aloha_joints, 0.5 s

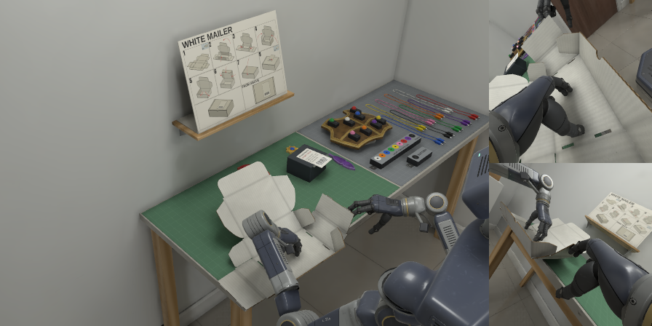R joints 17 5 4 115 63 -77 -53, 468 -147 834, 45 42 -79, 58 53 62, 83, tips 15 -3 125, 24 95 125, 7 96 125, -10 40 66, -22 39 60. L joints 23 51 -37 70 65 -96 -64, 539 117 778, 2 -1 -100, -7 100 -1, 78, tips 15 1 124, 23 -92 125, 6 -91 124, -10 -40 65, -22 -39 59. Torso joints 440. Base. Camera -263 921 1952, 64 -51 -58, -62 -78 1
[0.407, 0.888, -0.646, 1.217, 1.142, -1.670, -1.111, 0.81, 0.015, 0.001, 0.124, 0.023, -0.092, 0.125, 0.006, -0.091, 0.124, -0.010, -0.040, 0.065, -0.022, -0.039, 0.059, 0.302, 0.093, 0.077, 2.000, 1.105, -1.339, -0.931, 0.87, 0.015, -0.003, 0.125, 0.024, 0.095, 0.125, 0.007, 0.096, 0.125, -0.010, 0.040, 0.066, -0.022, 0.039, 0.060, 0.440, 0.000, 0.000, 0.000]

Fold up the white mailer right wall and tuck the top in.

[0.410, 0.867, -0.649, 1.194, 1.140, -1.656, -1.136, 0.79, 0.015, -0.002, 0.124, 0.023, -0.093, 0.125, 0.007, -0.093, 0.126, -0.010, -0.040, 0.065, -0.021, -0.039, 0.059, 0.064, -0.006, -0.116, 2.266, 0.447, -1.098, -0.253, 0.87, 0.015, -0.003, 0.125, 0.024, 0.096, 0.125, 0.007, 0.096, 0.126, -0.010, 0.040, 0.066, -0.021, 0.039, 0.060, 0.439, 0.000, 0.000, 0.000]
